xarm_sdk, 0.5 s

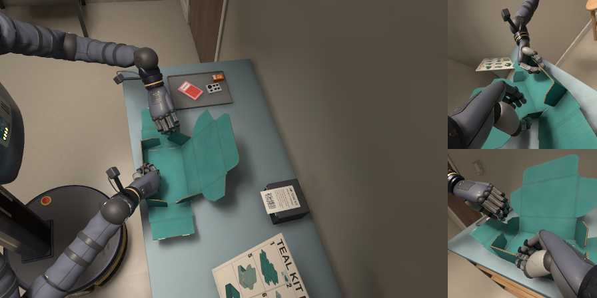R 417 -39 913, -8 76 -64, 99 10 0, 0, tips 16 40 123, 23 53 125, 3 52 125, -12 51 120, -28 51 108. L 509 78 968, 31 -16 -94, 11 98 -14, 31, tips 15 -23 124, 21 -69 125, 4 -69 125, -12 -70 122, -28 -72 109. Camera 429 -511 1873, 24 45 -86, 96 -25 14
right.set_servo_cartesian([417.3, -38.6, 913.3, -180.0, -50.0, 96.0])
right.set_gripper_position(0)
right.move_thumb(15.7, 39.8, 123.3)
right.move_index(23.0, 52.5, 124.8)
right.move_middle(3.4, 52.2, 124.6)
right.move_ring(-12.3, 51.2, 119.6)
right.move_little(-27.5, 51.2, 108.2)
left.set_servo_cartesian([509.4, 78.0, 968.5, -171.7, 19.0, 176.4])
left.set_gripper_position(272)
left.move_thumb(14.9, -23.4, 124.2)
left.move_index(21.2, -69.1, 125.3)
left.move_middle(4.2, -69.1, 125.2)
left.move_ring(-12.3, -70.2, 121.7)
left.move_little(-27.5, -72.2, 109.0)

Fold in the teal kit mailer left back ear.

right.set_servo_cartesian([417.2, -38.3, 913.3, -179.9, -50.0, 96.0])
right.move_thumb(17.4, 66.3, 110.3)
right.move_index(19.8, 39.2, 118.6)
right.move_middle(4.1, 46.1, 121.6)
right.move_ring(-12.1, 49.9, 119.1)
left.set_servo_cartesian([535.7, 58.8, 930.9, -173.8, 22.0, 176.4])
left.set_gripper_position(271)
left.move_thumb(14.8, -24.4, 123.9)
left.move_index(21.2, -69.4, 125.6)
left.move_middle(4.2, -69.0, 125.3)
left.move_ring(-12.3, -70.1, 121.7)
left.move_little(-27.3, -72.3, 109.0)
